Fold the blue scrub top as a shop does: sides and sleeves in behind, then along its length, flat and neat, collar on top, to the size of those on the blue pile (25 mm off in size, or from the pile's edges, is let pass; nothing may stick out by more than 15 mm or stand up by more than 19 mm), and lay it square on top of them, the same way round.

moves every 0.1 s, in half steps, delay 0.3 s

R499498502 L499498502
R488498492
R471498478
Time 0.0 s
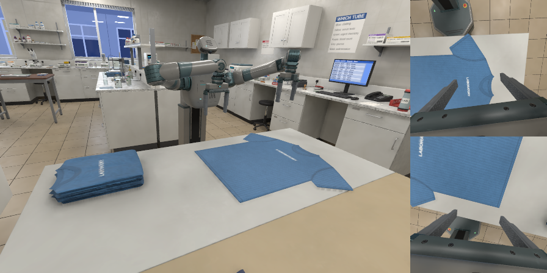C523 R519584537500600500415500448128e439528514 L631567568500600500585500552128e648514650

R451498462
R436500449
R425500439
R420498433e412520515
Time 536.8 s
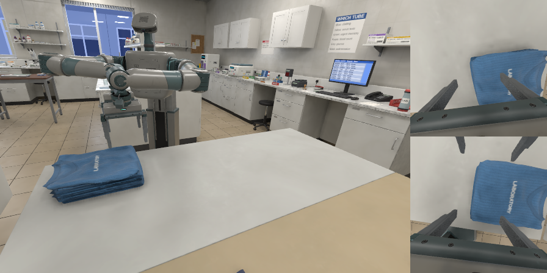C523 R407591479508599491410504457128e319519506 L426591438498599512410503457128e496529482

hold
hold
hold
hold
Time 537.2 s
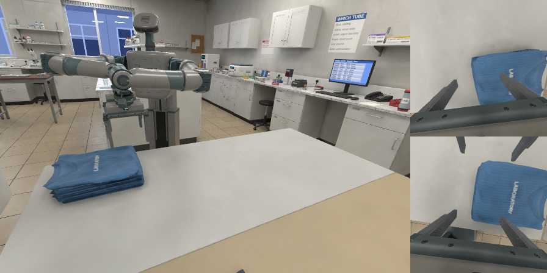C523 R407591479508599491410504457128e320519506 L427591438498599512410503457128e496529482

B496505500
B489515500
B480527500
B472538500
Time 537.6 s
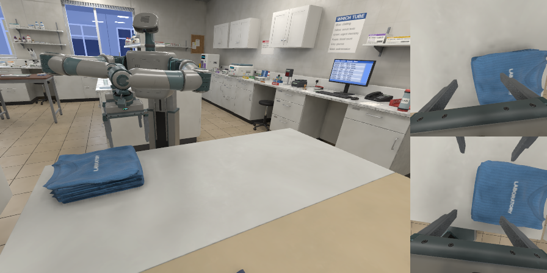C523 R407591479508599491410504457128e320519506 L427591438498599512410503457128e496529483

B466545500
B464548500
B466545500
B470540500
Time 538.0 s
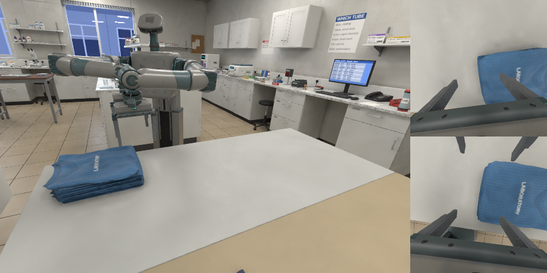C523 R420591486509599491410504457128e336519514 L440591445498599512410504457128e513529491

B477531500
B485520500
hold
hold
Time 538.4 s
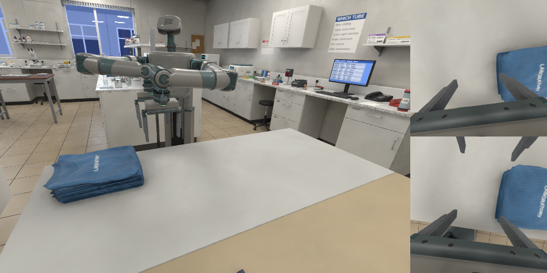C523 R443591496508599491410503457128e355519524 L462591455497599512410503457128e531529500

hold
hold
hold
hold
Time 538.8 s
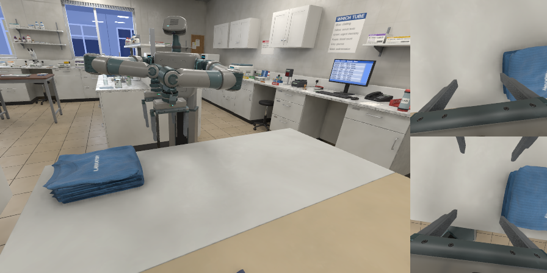C523 R445591497508599491410504457128e357520525 L465591457498599512410503457128e533529501

hold
hold
hold
hold
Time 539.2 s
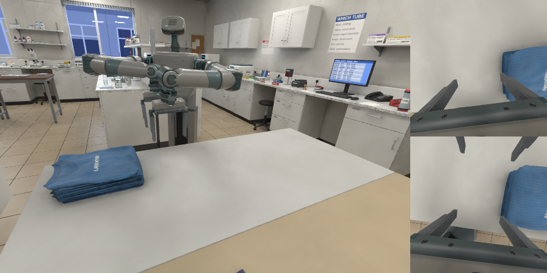C523 R446591498508599491410503457128e358519525 L465591457498599512410503457128e534529501

hold
hold
hold
hold
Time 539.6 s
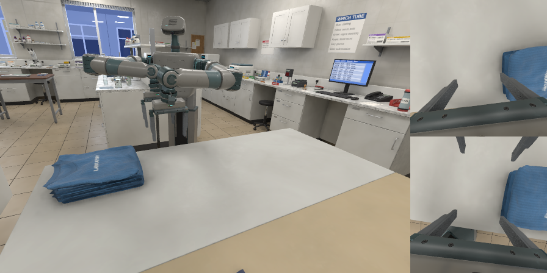C523 R445591498508599491410504457128e358519525 L465591457498599512410503457128e534529501

hold
hold
hold
hold
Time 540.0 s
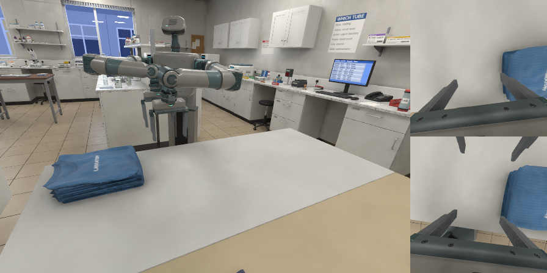C523 R446591498508599491410504457128e358519525 L465591457498599512410503457128e534529501

hold
hold
hold
hold
